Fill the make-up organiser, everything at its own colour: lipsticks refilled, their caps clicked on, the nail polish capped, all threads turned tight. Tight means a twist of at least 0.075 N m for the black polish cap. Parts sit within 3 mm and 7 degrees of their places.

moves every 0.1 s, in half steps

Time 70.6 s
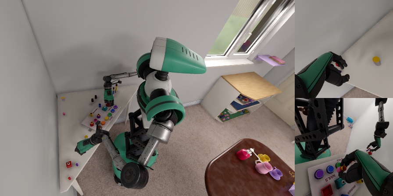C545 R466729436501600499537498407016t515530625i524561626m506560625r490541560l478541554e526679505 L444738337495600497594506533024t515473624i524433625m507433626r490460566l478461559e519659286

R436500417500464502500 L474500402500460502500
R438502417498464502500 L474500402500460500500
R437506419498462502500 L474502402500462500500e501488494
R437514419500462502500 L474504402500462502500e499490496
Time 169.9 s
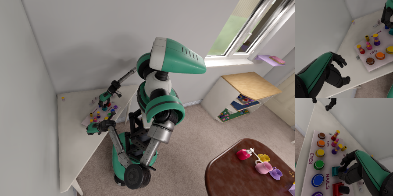C545 R455737439500600501424500434021t515528624i524565625m505565625r490540560l478540555e525664517 L455726367499600501596501472038t515479625i524427626m506427626r490460566l479461560e523664287

R497496504498422500500m501501500l500500503
R497496504498424500500l500500502
R498498502498426500500r500500502
R498498500498426500500t500501500m500499500r500500502l501499503
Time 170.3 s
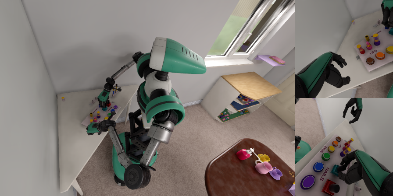C545 R455737439500600501469501405022t515528624i524565625m506565625r490540565l478540558e513655519 L455726367499600501596501472038t515479625i524427626m506427626r490460566l479461560e523664287

R501496496496430499500t500504500i500497500m500496500
R501496496496442499500
R500498498498488500500t500504500i500497500m500496500
R500500502500538500500t500503500i500496500m500496500
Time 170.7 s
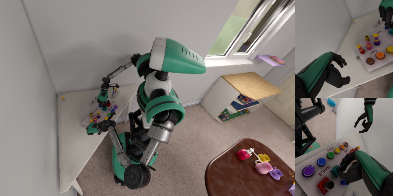C545 R455737439500600499492499400016t515531624i524562625m506562625r490540566l479539560e509658517 L455726367500600501596501472038t515479625i524427626m506427626r490460566l479461560e523664287

R502502502502572500500t500499500m500499500e531478519
R502500498500582500500t500501500i500501500e551504511
R503500496500586502500t501508498i499499499m500497499r500500498l500500499e577542496
R500500498500590502500t502515496i499497499m500494498r500500497l501500497e595572475
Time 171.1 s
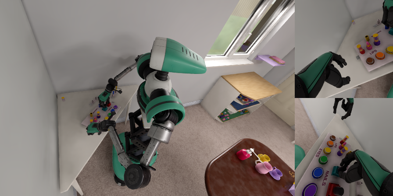C545 R455737439500600499438500422014t515532624i523561625m507562625r490540565l478539559e519659519 L455726367499600501596501472038t515479625i524427626m506427626r490460566l479461560e523664287

R498500502500596502500t502516495i499494498m499493497
R498500502502604500500i499493498m499492496r500500497
R499500504502614500500m499491496r500500497l501500497
R499500504502620500500
